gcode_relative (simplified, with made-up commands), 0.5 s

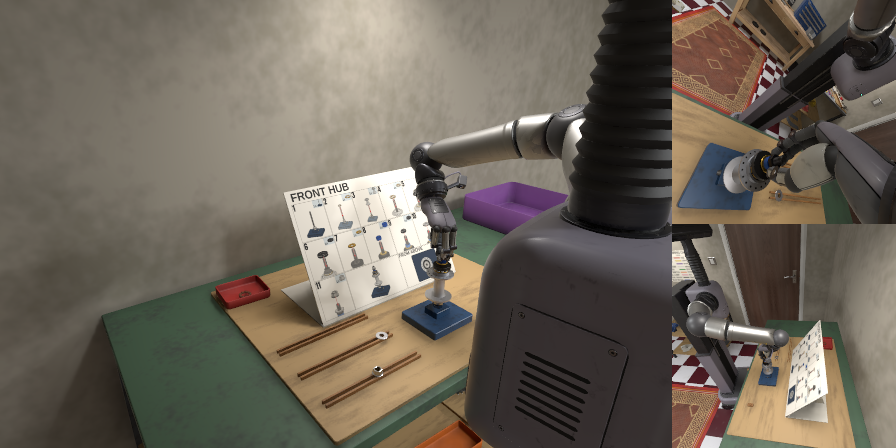R 396 -358 171, 0 0 -100, -80 60 0, 10, tips 11 27 104, 20 50 105, 5 49 105, -8 36 47. Base. Camera -14 341 549, 67 -65 -37, -70 -72 -1

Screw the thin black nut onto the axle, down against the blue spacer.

G91 G1 X-0.2 Y-0.8 Z0.1 A-0.1 B-0.3 C-59.2 S0.0
M100 (thumb) 1.0 -0.4 -0.9
